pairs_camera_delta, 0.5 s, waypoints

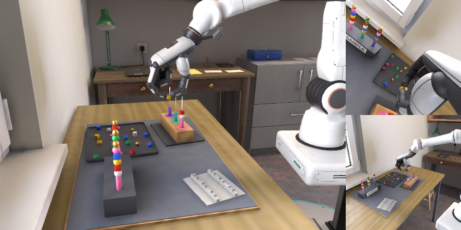R -15 -55 939, -2 94 33, -97 7 -25, 0, tips 25 50 155, 26 81 157, 9 63 90, -14 59 80, -31 59 72. Base. Camera 427, 0 -94 -33

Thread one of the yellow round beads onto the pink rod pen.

position x=+44 y=-29 z=+27 rotation rx=-0.1 ry=-5.1 rz=-2.7 grip=-1 thumb thumb_x=+1 thumb_y=+8 thumb_z=-3 index index_x=+1 index_y=-7 index_z=-3 ring ring_x=-1 ring_y=+2 ring_z=-1 little little_x=+1 little_y=+0 little_z=+0 | base forward=+1 left=+0 turn_left=+0.0
